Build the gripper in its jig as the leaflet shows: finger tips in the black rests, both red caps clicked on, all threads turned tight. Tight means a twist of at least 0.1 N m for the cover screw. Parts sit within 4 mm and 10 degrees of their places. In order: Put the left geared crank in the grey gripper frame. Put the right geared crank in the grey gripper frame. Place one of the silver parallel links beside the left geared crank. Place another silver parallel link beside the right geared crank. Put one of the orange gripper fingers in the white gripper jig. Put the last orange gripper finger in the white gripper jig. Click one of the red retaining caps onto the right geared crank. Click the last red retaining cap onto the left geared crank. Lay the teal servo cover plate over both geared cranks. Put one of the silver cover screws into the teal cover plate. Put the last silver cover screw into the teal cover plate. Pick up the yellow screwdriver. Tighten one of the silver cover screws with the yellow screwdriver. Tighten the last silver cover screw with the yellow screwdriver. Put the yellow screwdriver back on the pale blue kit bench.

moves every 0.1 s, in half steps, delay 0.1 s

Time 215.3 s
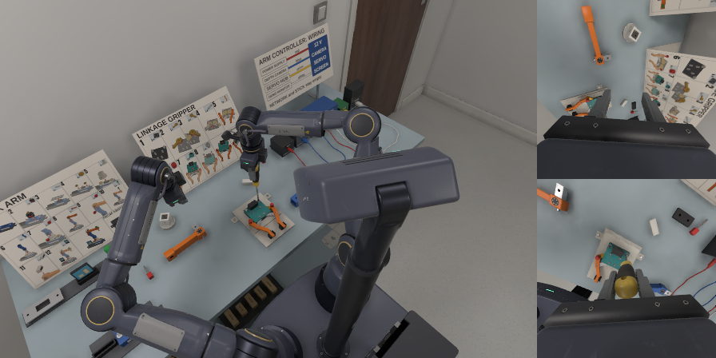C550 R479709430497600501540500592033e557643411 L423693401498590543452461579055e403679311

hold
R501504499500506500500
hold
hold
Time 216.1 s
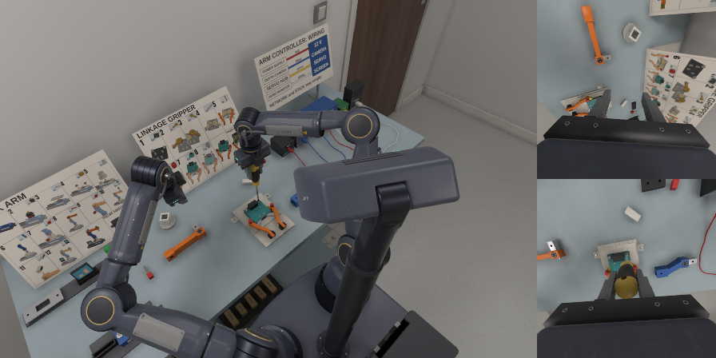C550 R479709430498600502586500551033e555640408 L423693401498590543452461579055e403679311

R501504499500508500500
hold
hold
R501502499500490500500e503508509
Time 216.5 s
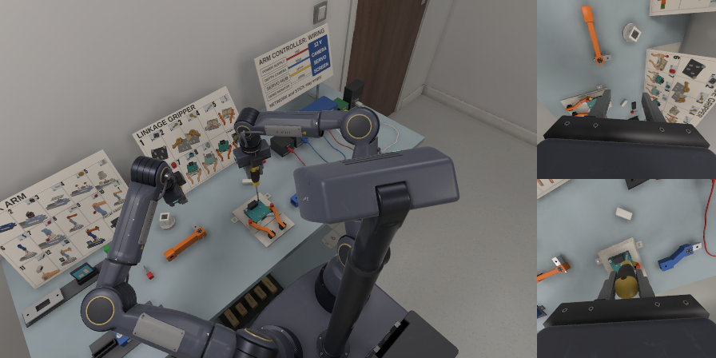C550 R479709430499600502592500540033e554639407 L423693401498590543452461579055e403679311

R501500499500480500500
R501494499500484500500
R503488497
hold
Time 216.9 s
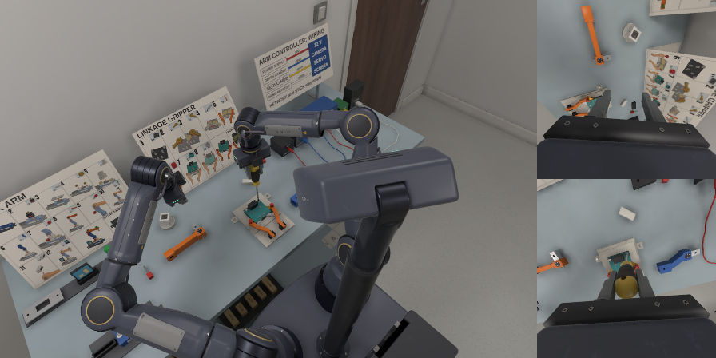C550 R479709430499600502588500548033e555640408 L423693401498590543452461579055e403679311

hold
hold
R501488499
R500478497500496500500
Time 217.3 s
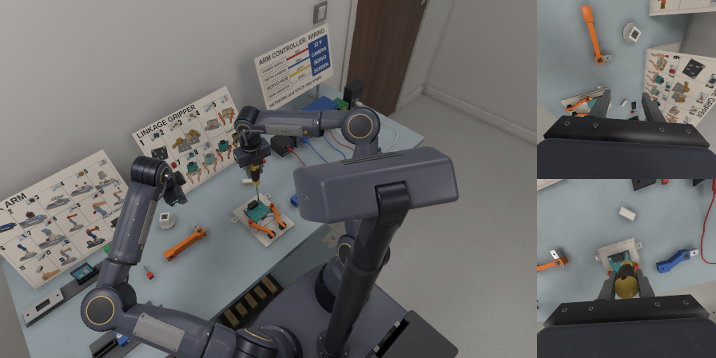C550 R479707430499600502588500548033e555640407 L423693401498590543452461579055e403679311

R497472497501480501500
R494472494500462500500
R493478493500438500500
R492488491500420500500
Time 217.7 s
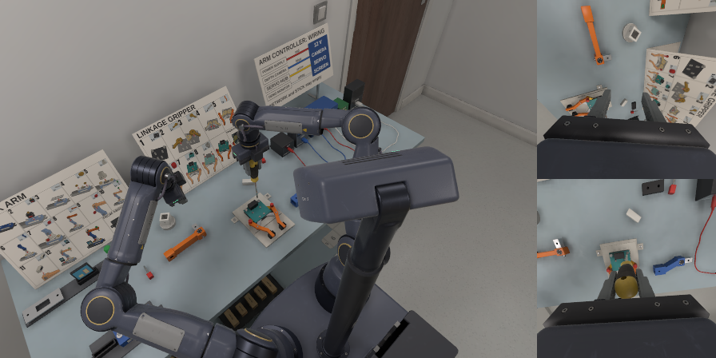C550 R478702430498600502577500564033e555640407 L423693401498590543452461579055e403679311

R492494491500412500500
R493494490500410500500
R493494490500408503500
R492496491500408503500
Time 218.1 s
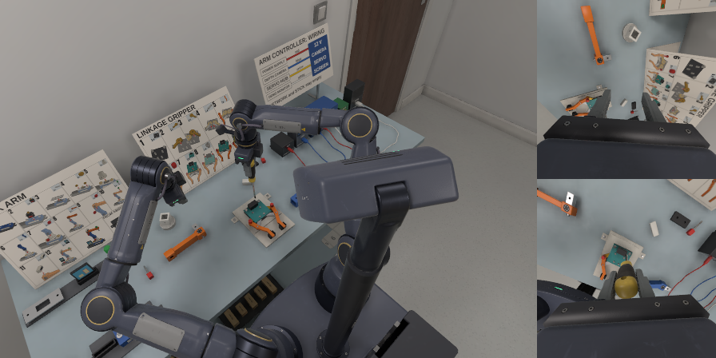C550 R476701428498600501524500597033e554642410 L423693401498590543452461579055e403679311

R490498490500406500500
R490498490500408500500
R492498488500410500500
R492498488500408500500
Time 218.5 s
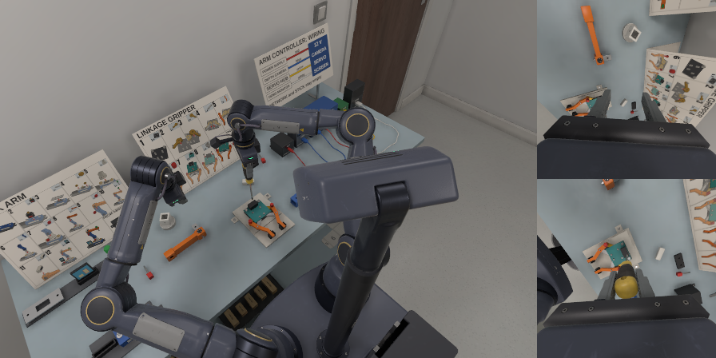C550 R474700426497600499458500591033e553646414 L423693401498590543452461579055e403679311

R490498490500408500500
R490498490500410500500
R492498488501410501500e482528522
R492500488501408501500
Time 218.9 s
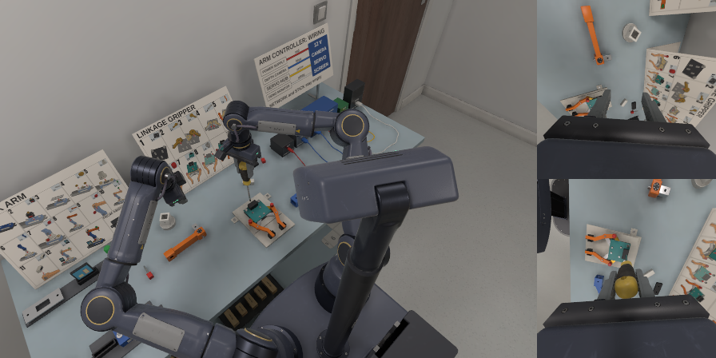C550 R472700424499600498411500546033e550651418 L423693401498590543452461579055e403679311

R492502491500406500500
R492502491500408500500
R492502491500408500500
R493502490500412500500
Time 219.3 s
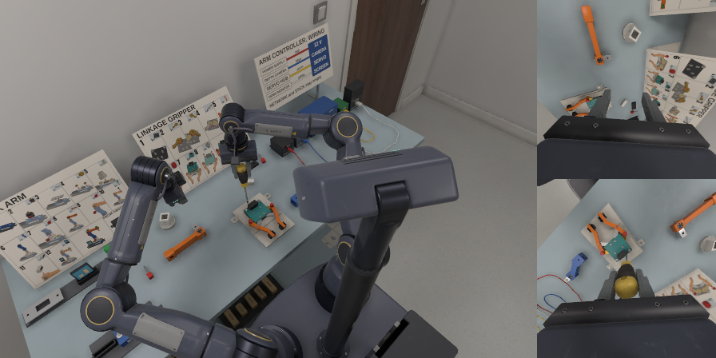C550 R470701423500600497402500480033e547656422 L423693401498590543452461579055e403679311

R495504491500418500500e486504500
R493506493500430500500e492500497
R495514491500454500500
R494524494500478500500
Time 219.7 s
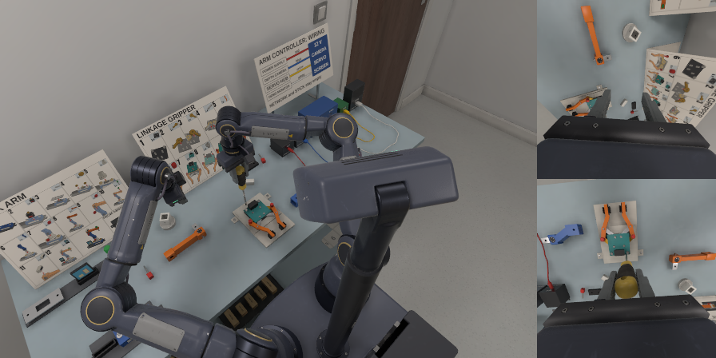C550 R468702421502600498427500431033e544658422 L423693401498590543452461579055e403679311

R497520494
R500508497
R501498499501500501500
hold
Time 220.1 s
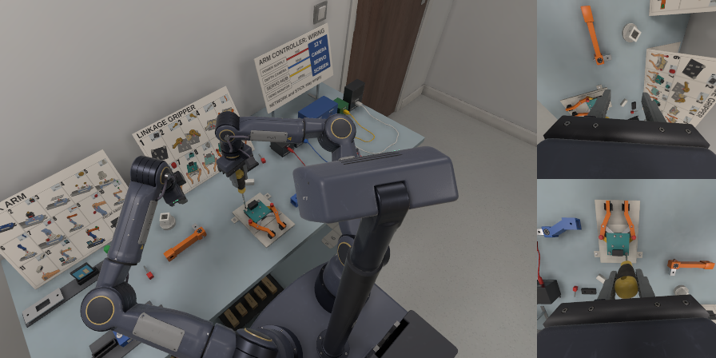C550 R467706421502600498431500427033e544660423 L423693401498590543452461579055e403679311

hold
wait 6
R503502497499474499500
R503504497499450499500
R503506497499438501500
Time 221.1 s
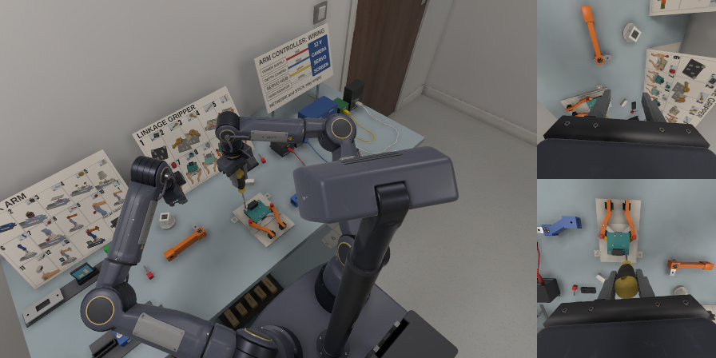C550 R467706421502600498436500423033e544660424 L423693401498590543452461579055e403679311

R502506496499442501500
R501510499500462500500
R501512499500494500500
R501508499500546500500
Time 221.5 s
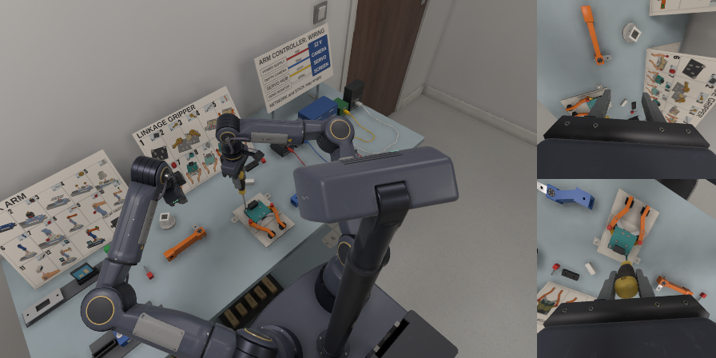C550 R467708421503600499469500405033e543663425 L423693401498590543452461579055e403679311

R501510499500594500500
R501510499499618499500
R501510499499622499500
R501510499500624500500
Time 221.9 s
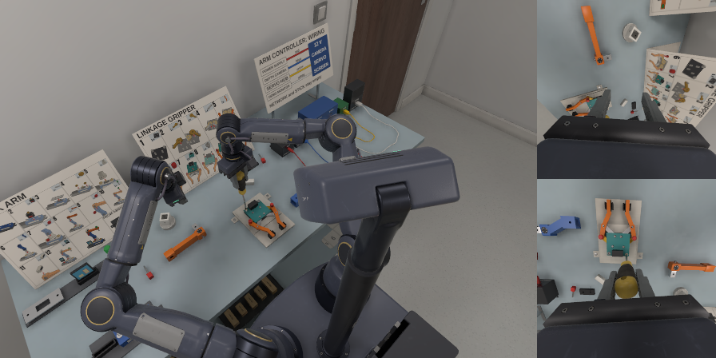C550 R467708421502600498425500433033e544660423 L423693401498590543452461579055e403679311

R501510499500624500500
R501510499500624500500
R501510499500626500500
R501510499500626500500e507478485
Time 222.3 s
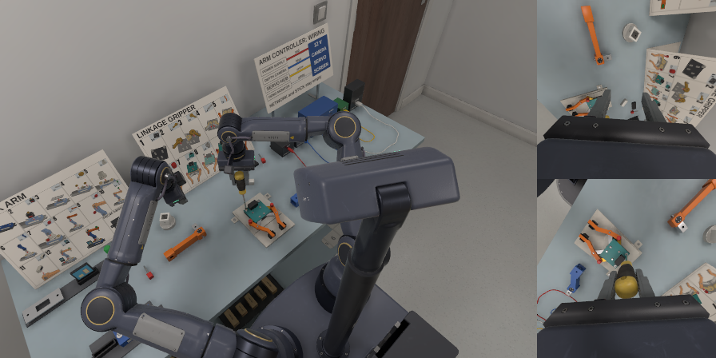C550 R467708421500600497401500514033e546654420 L423693401498590543452461579055e403679311

R501510499500622500500
R501510499500622500500
R501510499500622500500
R501510499500624500500
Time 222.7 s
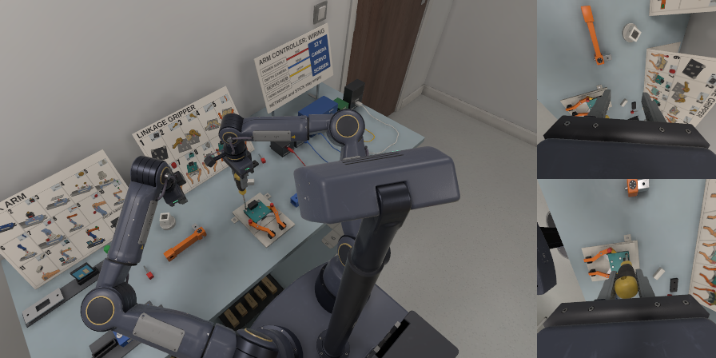C550 R467708420498600499448500585033e547648415 L423693401498590543452461579055e403679311

R501510499500626500500
R501510499500626500500
R501510499500624500500
R501510499500622500500
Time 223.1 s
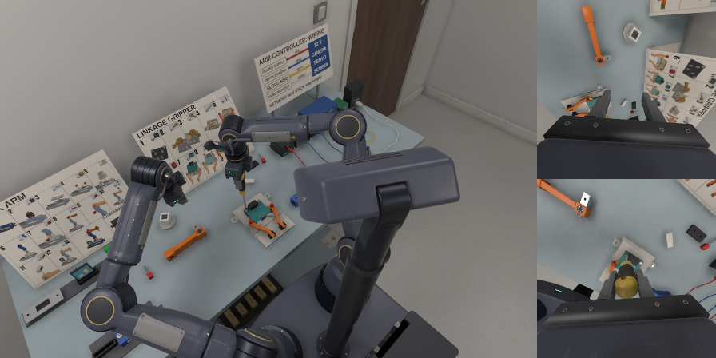C550 R467708420497600501532500595033e547642410 L423693401498590543452461579055e403679311

R501510499500622500500
R501510499499624499500
R501510499499622499500
R501510499500624500500
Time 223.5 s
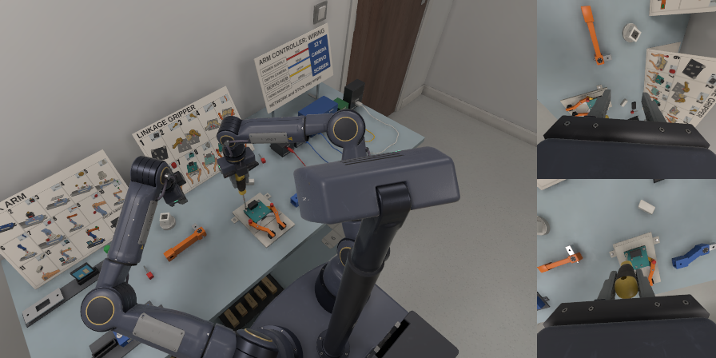C550 R467708420499600503593500537033e544639405 L423693401498590543452461579055e403679311

R503510497500622500500
R501510499499624499500
R501512499499626499500
R501512499499624499500
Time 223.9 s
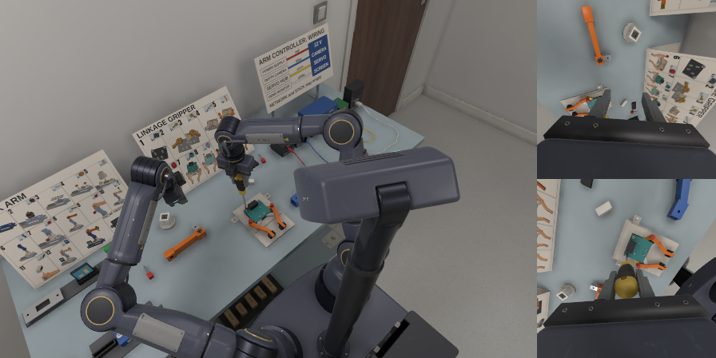C550 R467708420501600503588500452033e542636401 L423693401498590543452461579055e403679311

R501512499500616500500
R501510499500576500500
hold
hold
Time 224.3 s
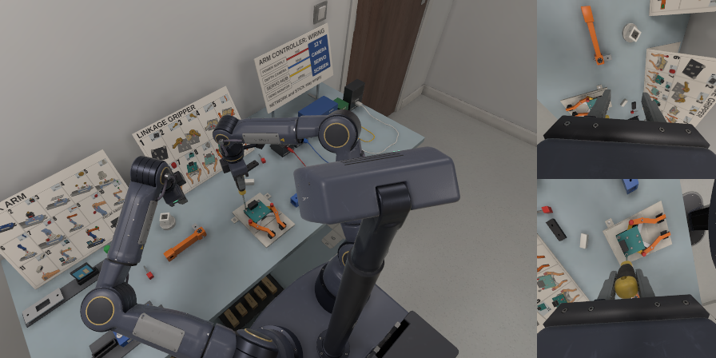C550 R467708420503600501533500406033e539634398 L423693401498590543452461579055e403679311

hold
R501500499499496501500
R501492499499484501500
R503490497499446501500
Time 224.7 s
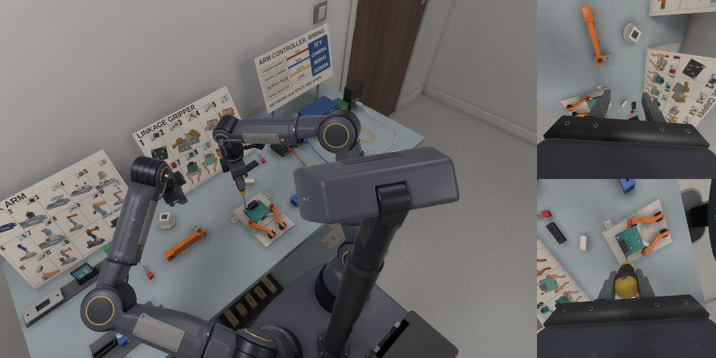C550 R467708421503600501534500406033e539634397 L423693401498590543452461579055e403679311

R503490497499406501500
R504496499500386500500
R501498499501380501500
R501500499501380501500
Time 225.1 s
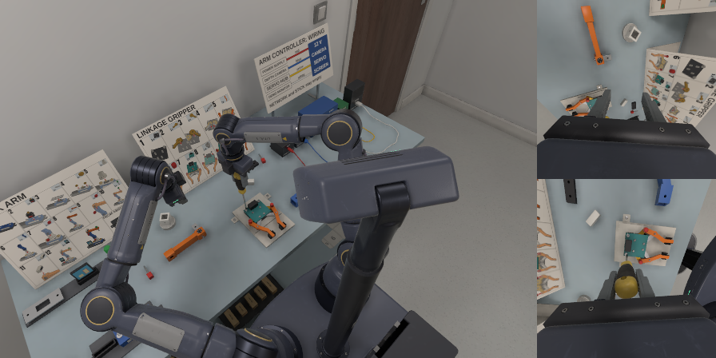C550 R467706420502600502585499448033e541635400 L423693401498590543452461579055e403679311

R501498499499382501500
R503498500499380501500
R503498500501382501500e512520527
R501500499501378501500
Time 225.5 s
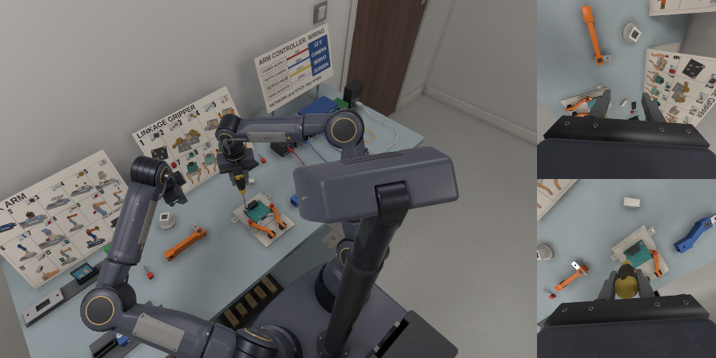C550 R467706421500600502595500531033e544638403 L423693401498590543452461579055e403679311

R501500499500380500500
R501498499499378501500
R501498499499380501500
R501498499499380501500
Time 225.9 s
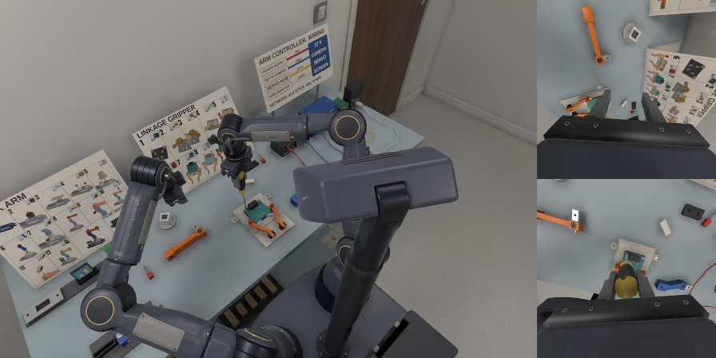C550 R467706421498600501538500593033e546642409 L423693401498590543452461579055e403679311

R501498499500380500500
R501500499501380501500
R501500499500382503500
R503500497499380501500
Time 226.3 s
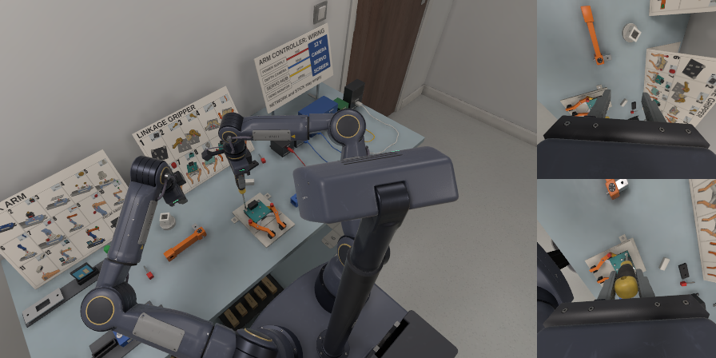C550 R467706421497600499454500589033e547646414 L423693401498590543452461579055e403679311

R501498499500380500500
R501498499500380500500
R501498499500382500500
R501498499500382500500
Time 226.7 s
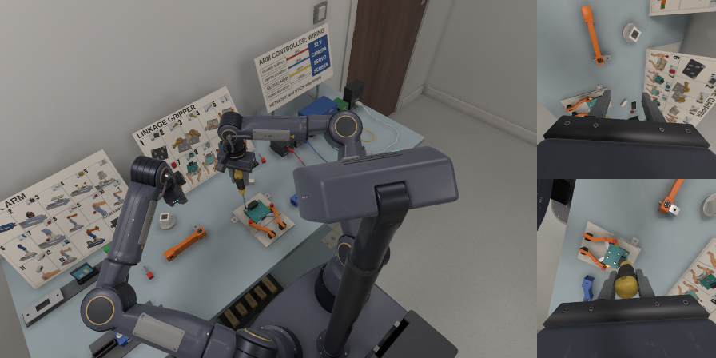C550 R467706421499600497403500522033e546652419 L423693401498590543452461579055e403679311

R501498499500386500500
R501498499500428500500
hold
R501500499500496500500
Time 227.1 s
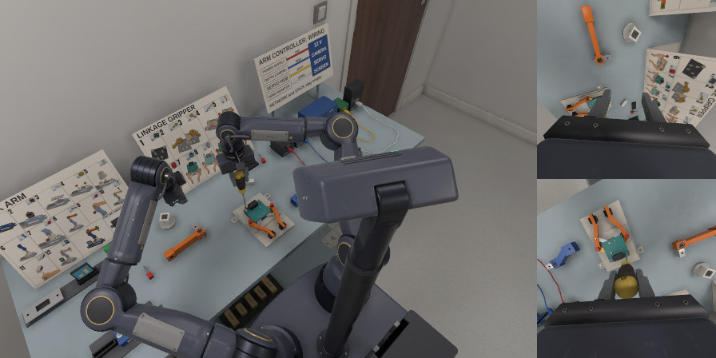C550 R467706421501600497409500459033e545657422 L423693401498590543452461579055e403679311

hold
hold
R501504499501500501500
R500510497501508501500
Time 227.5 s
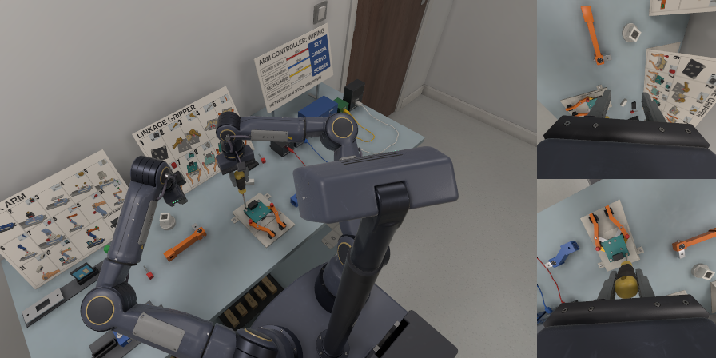C550 R467707421501600497409500459033e545658422 L423693401498590543452461579055e403679311

R500508497501550501500
R501504499499594501500
R501502499500618503500
R500502497501620501500
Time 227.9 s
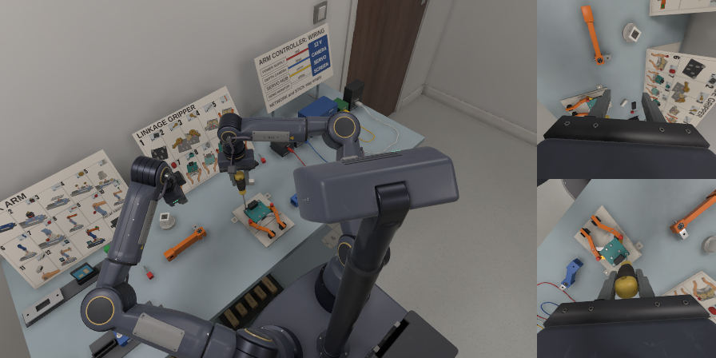C550 R467708421500600497400500502033e546655421 L423693401498590543452461579055e403679311

R500502497500620500500
R500502500500624500500
R501502499500624500500
R500502497501622501500
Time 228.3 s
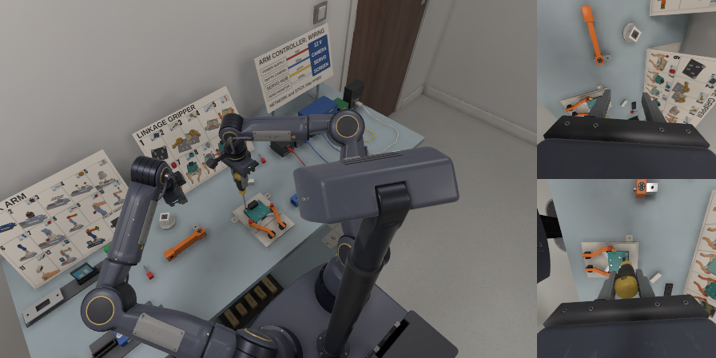C550 R467708421498600498438500578033e547649416 L423693401498590543452461579055e403679311

R500502497501622501500
R501502499500624500500
R501502499500622500500
R501502499500624500500
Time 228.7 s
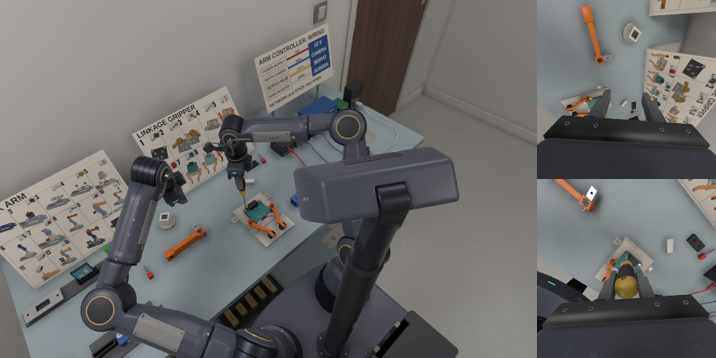C550 R467708421497600501521500598033e547643411 L423693401498590543452461579055e403679311

R500502497500622500500e492486483
R500502497500624500500
R500502497500622500500
R501502499500620500500
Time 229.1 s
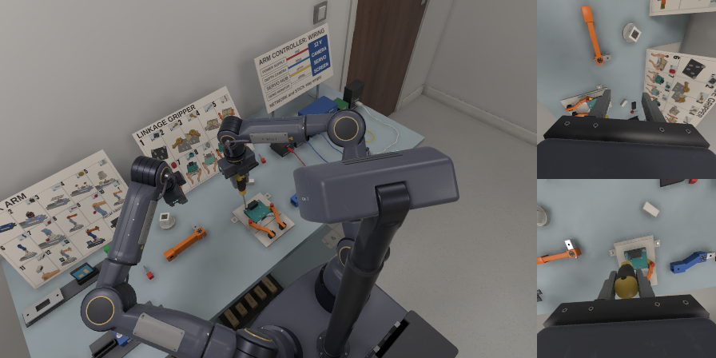C550 R467708420499600503588500547033e545640406 L423693401498590543452461579055e403679311

R501502499500622500500
R501502499500624500500
R500504497500624500500
R500504497500622500500
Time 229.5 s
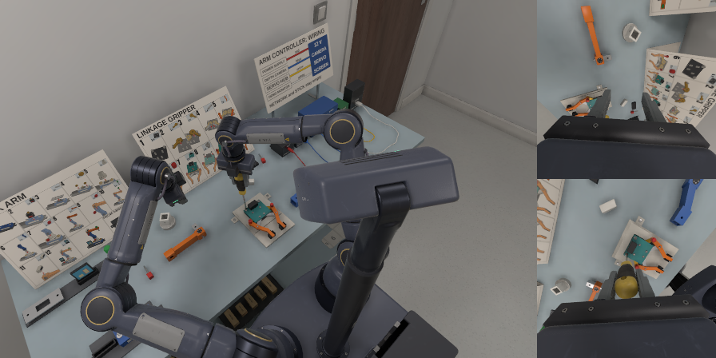C550 R467708420501600503592500462033e543637402 L423693401498590543452461579055e403679311

R500504497500622500500
R500504500500612500500
R500502500499574501500
hold
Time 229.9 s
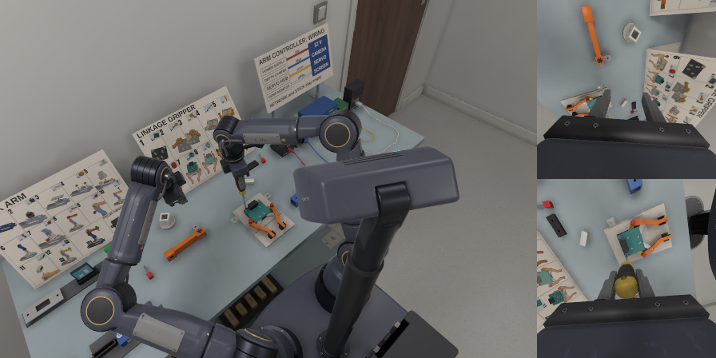C550 R467708420503600501535500406033e540635398 L423693401498590543452461579055e403679311

hold
R500502497501500501500
hold
hold
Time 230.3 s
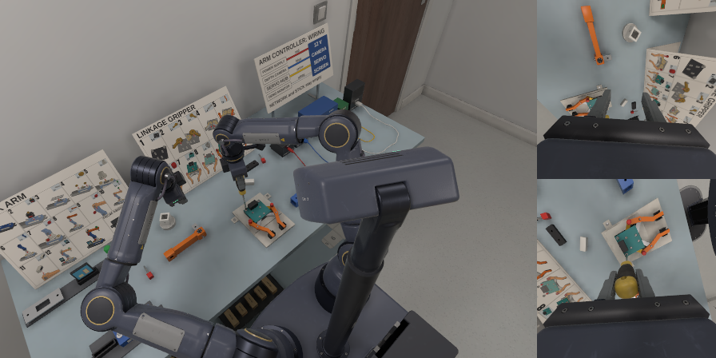C550 R467708420503600501529500404033e540635398 L423693401498590543452461579055e403679311

R501496499499494501500
R501490499499480501500
R500488497501442501500
R502492496501404501500
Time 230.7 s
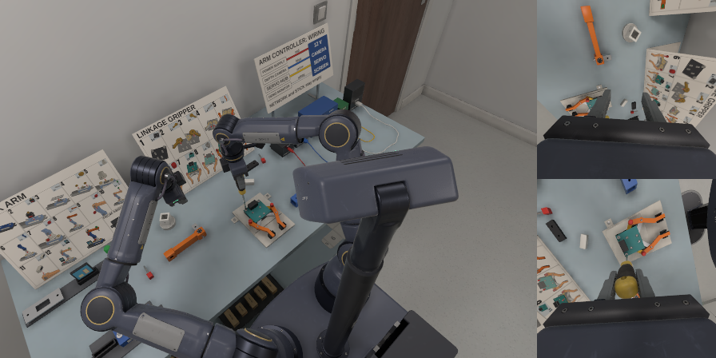C550 R467707420503600501539500408033e540635398 L423693401498590543452461579055e403679311

R503498497501382501500
R503498500500380500500
R503498500500378500500
R501498499500380500500
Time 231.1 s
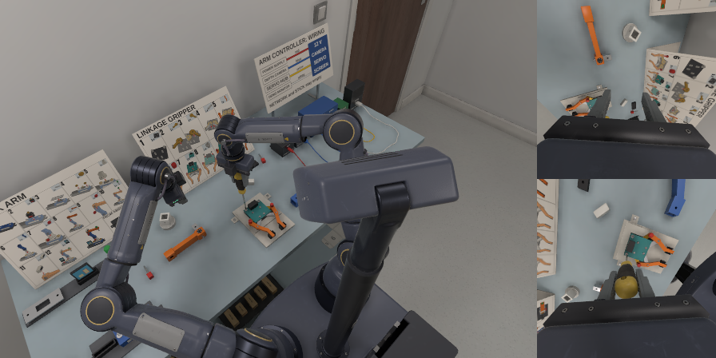C550 R467706420501600503594500466033e542636401 L423693401498590543452461579055e403679311

R501498499501380501500
R501498499501380501500
R503500497500380500500
R501500499500380500500
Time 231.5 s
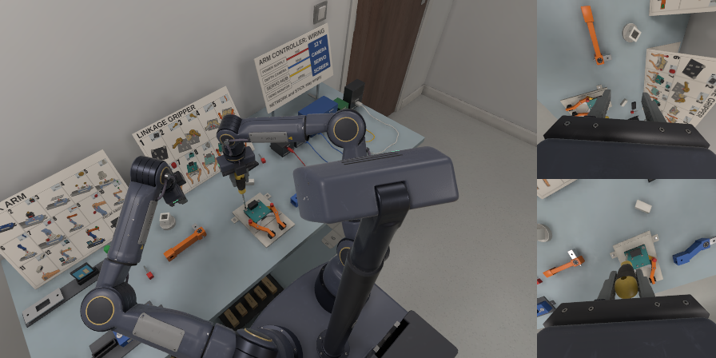C550 R467706420498600503586500551033e545638404 L423693401498590543452461579055e403679311

R501498499500382500500
R501498499501380501500
R501498499501378501500
R501498499500382500500e503530533
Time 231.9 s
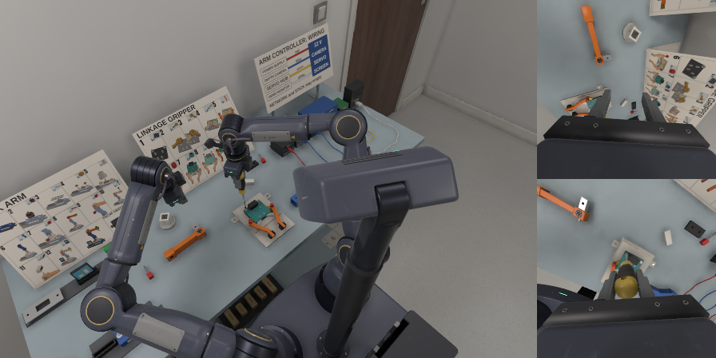C550 R467707420497600501517499598033e547642409 L423693401498590543452461579055e403679311

R503498500500380500500
R503500500500380500500
R501498499500380500500
R500498497500382500500
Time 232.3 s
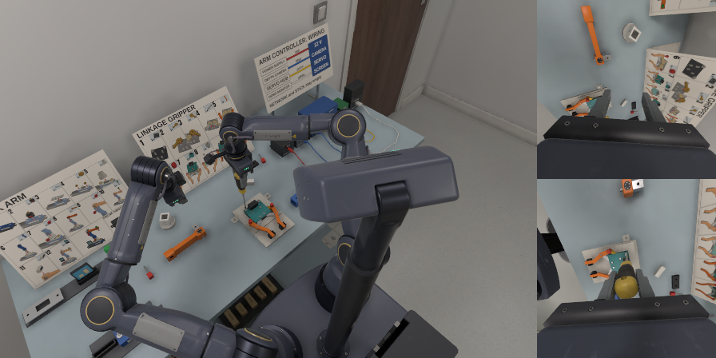C550 R467706421497600499436499577033e548648415 L423693401498590543452461579055e403679311

R500498497500380500500
R501498499500378500500
R501498499501380501500
R501500499501386501500
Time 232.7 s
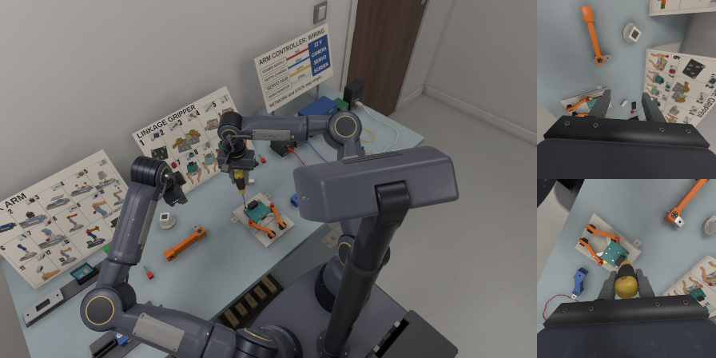C550 R467706421499600497400499501033e546654420 L423693401498590543452461579055e403679311

R501500499500430500500
R501498499500472500500
hold
hold
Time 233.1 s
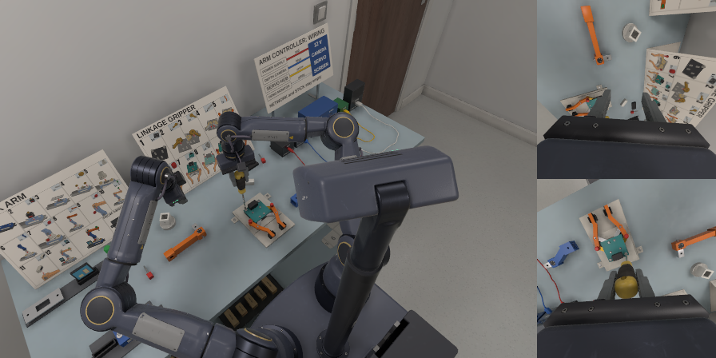C550 R467706421500600497409499459033e545657422 L423693401498590543452461579055e403679311

R501506499
R501512499500508497500
R501510499500548497500
R503508497500594497500
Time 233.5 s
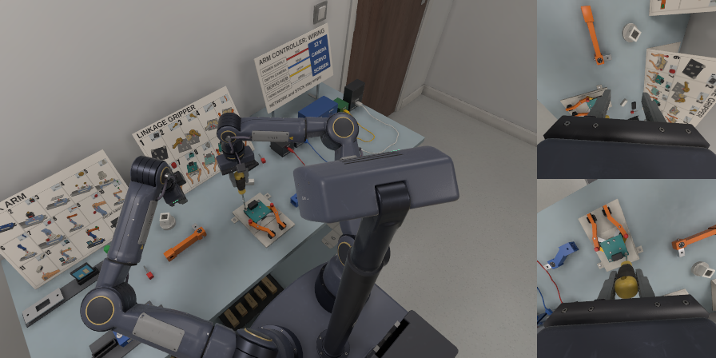C550 R467707421500600497407500463033e545657422 L423693401498590543452461579055e403679311

R504508499500618500500
R504508499500622500500
R503508497499624499500
R501508499499624499500
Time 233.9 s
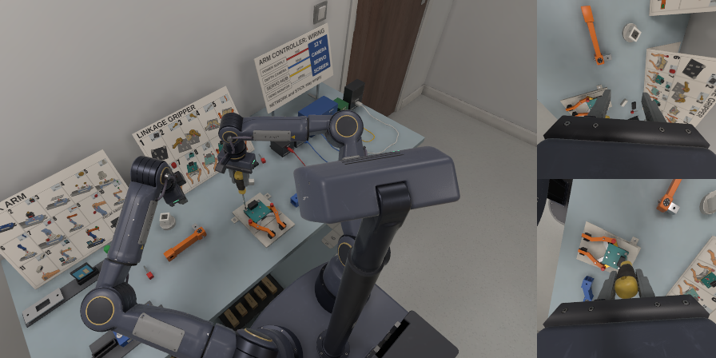C550 R467707421498600498410499544033e547652419 L423693401498590543452461579055e403679311

R503510497499624499500
R503510497500622500500
R502510496500624500500
R500510497500622500500
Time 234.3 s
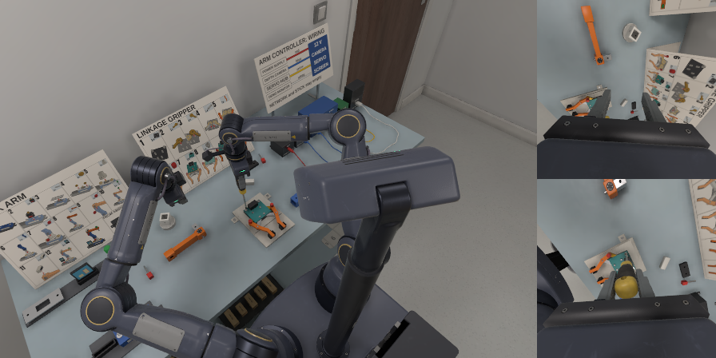C550 R468707421497600500476499597033e547646413 L423693401498590543452461579055e403679311

R500510497499624501500
R501510499499622501500
R501510499499626501500e492488483
R500510497500622500500e491490484
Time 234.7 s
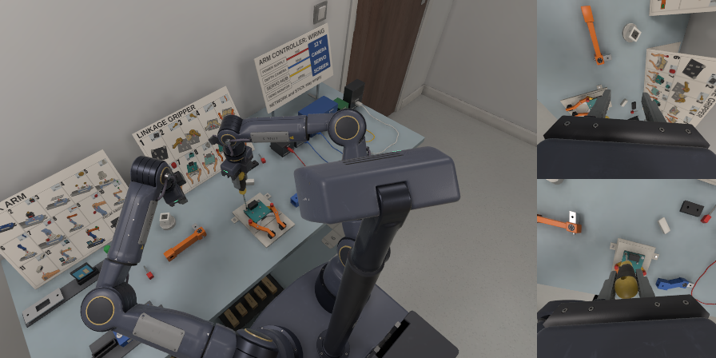C550 R468707421499600502559499580033e546641408 L423693401498590543452461579055e403679311

R500510497501624501500e488488484
R500510497501622501500
R500510500501624501500
R500510500501626501500
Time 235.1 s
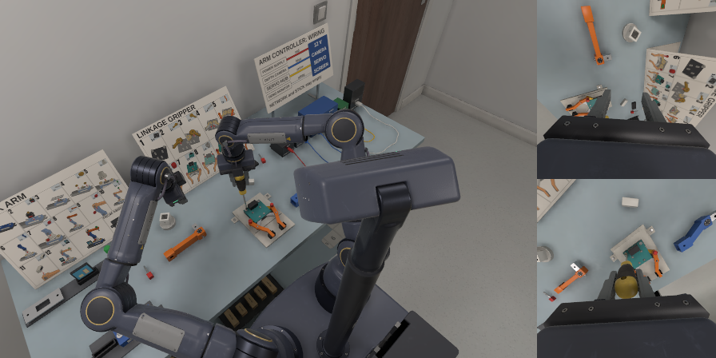C550 R467707420501600503600499505033e544638404 L423693401498590543452461579055e403679311

R500510500501622501500
R500510500501624501500
R501510501501624501500
R501510501503616500500
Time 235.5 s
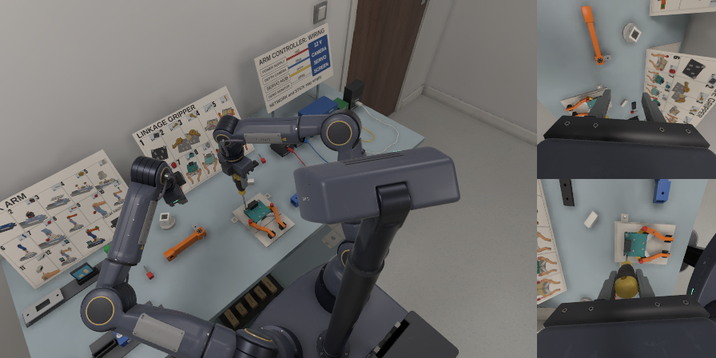C550 R467707420503600501568499427033e541636400 L423693401498590543452461579055e403679311

R501510501503574500500
R503510500503530500500
R503510500
hold
